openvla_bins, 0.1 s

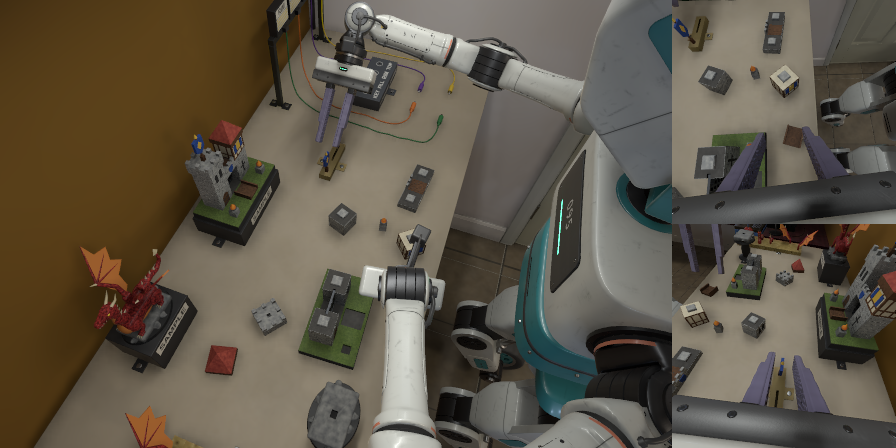R -18 -190 1029, -26 94 23, -94 -30 18, 29. L 119 116 872, 10 10 99, 98 18 -12, 60. Base. Camera 1715, 0 -54 -84

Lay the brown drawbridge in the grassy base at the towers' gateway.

128 128 128 128 128 128 58 131 129 129 127 134 140 119 128 128 128
